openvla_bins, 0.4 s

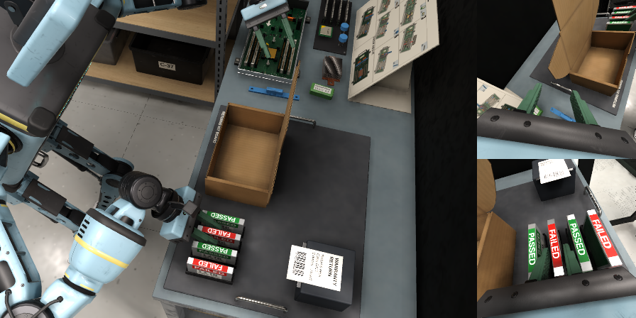R -58 169 927, 67 52 54, -22 82 -53, 27. L 104 -280 1033, 38 90 21, -91 32 28, 56. Base. Camera 942, 6 -52 -85

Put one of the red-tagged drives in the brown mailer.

128 128 128 128 128 128 0 128 128 128 128 128 128 130 128 128 128
